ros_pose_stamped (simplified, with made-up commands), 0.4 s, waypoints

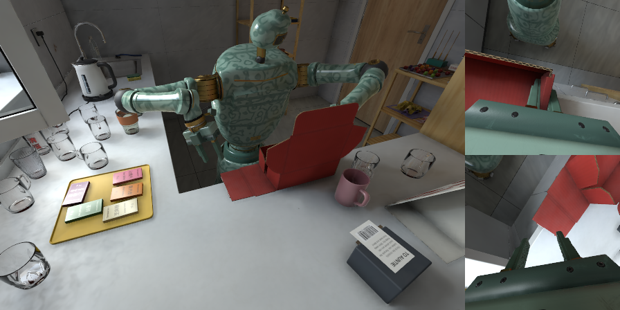R 459 -306 893, 28 28 -92, 58 72 39, 55. L 475 117 826, -34 0 -94, 1 100 0, 9. Base. Camera 1049 -440 1369, -75 26 -61, 34 94 -1
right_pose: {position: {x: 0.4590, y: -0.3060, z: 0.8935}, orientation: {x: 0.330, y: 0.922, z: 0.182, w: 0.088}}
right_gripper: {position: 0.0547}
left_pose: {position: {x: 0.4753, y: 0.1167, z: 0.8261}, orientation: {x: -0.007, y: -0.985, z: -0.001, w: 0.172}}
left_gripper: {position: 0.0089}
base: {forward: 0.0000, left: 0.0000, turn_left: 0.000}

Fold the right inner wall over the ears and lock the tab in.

right_pose: {position: {x: 0.4540, y: -0.3381, z: 0.8215}, orientation: {x: 0.135, y: 0.950, z: 0.255, w: 0.122}}
left_pose: {position: {x: 0.4755, y: 0.1158, z: 0.8203}, orientation: {x: -0.006, y: -0.985, z: 0.002, w: 0.175}}
left_gripper: {position: 0.0005}
base: {forward: 0.0000, left: 0.0004, turn_left: 0.000}
